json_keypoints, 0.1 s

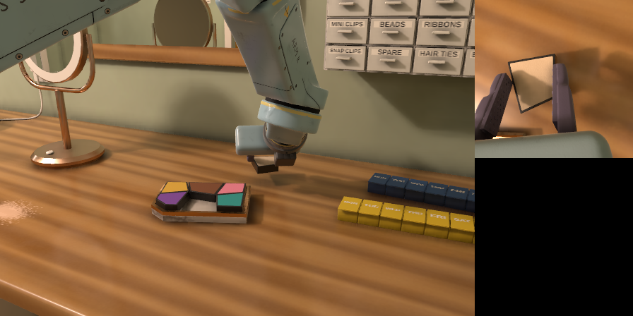R 774 -75 52, 66 38 -64, 50 -87 0, 45. Camera 100 -363 306, 82 46 -33, 48 -88 -2
{"arm": {"points": [694.3, -121.1, 129.0, 757.8, -47.2, 51.7, 790.1, -103.4, 51.8]}}

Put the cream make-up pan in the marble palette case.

{"arm": {"points": [685.4, -130.2, 134.0, 736.5, -47.8, 56.7, 776.3, -96.1, 56.8]}}
